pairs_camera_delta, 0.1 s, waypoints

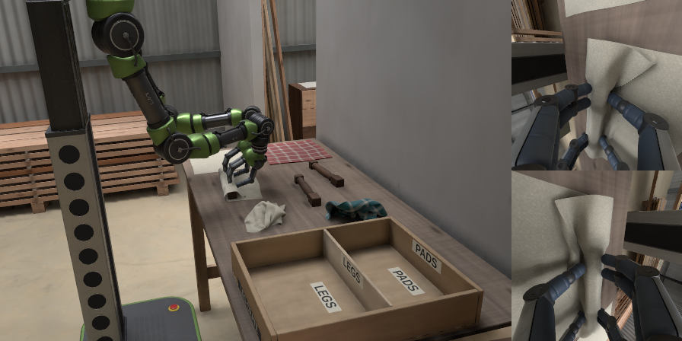R -83 38 1752, -67 73 15, -69 -55 -47, 23, tips 0 -26 144, 12 15 146, -12 13 146. L -102 2 1859, -63 78 2, 73 59 34, 22, tips 0 24 144, 12 -15 146, -12 -15 146. Base. Camera 685, -4 -94 -35

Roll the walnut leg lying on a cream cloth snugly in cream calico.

R: position x=+8 y=-5 z=+0 rotation rx=+1.1 ry=+1.6 rz=-2.9 grip=+22 thumb thumb_x=+0 thumb_y=-6 thumb_z=+1 index index_x=+0 index_y=+16 index_z=+1 middle middle_x=+0 middle_y=+18 middle_z=+1 | L: position x=+8 y=-5 z=+0 rotation rx=+0.8 ry=+0.7 rz=-2.8 grip=+23 thumb thumb_x=+0 thumb_y=+8 thumb_z=+1 index index_x=+0 index_y=-15 index_z=+0 middle middle_x=+0 middle_y=-15 middle_z=+1 | base forward=+0 left=+0 turn_left=+0.0
